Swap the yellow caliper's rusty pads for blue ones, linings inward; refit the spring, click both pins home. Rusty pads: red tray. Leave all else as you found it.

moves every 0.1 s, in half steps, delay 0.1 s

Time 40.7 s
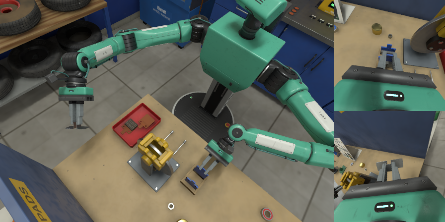C559 R425657324502554416406529516014e457666448 L551694291446558439426500567017e667644297

L462390492e471448504
L461392490497498501500e463450504
L459392489e463452504
L458394491e459454507
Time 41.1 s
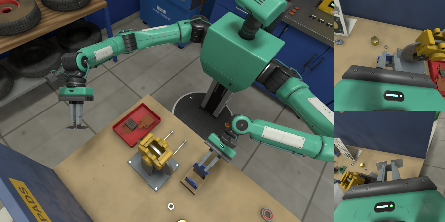C559 R425657324502554416406529516014e457666448 L543672289446558439425501566017e661633298

L456394494e456452509
L449400497e447452510
L431418509e427456511
L413442521e407464513
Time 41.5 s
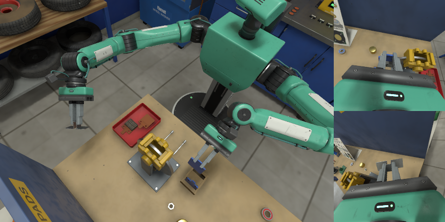C559 R425657325502554416406529516014e457666448 L532650288446558439425500566017e650622300

L401470532e393474515
L400492539e392484517
L404502539e396492519
L415504537e406496521
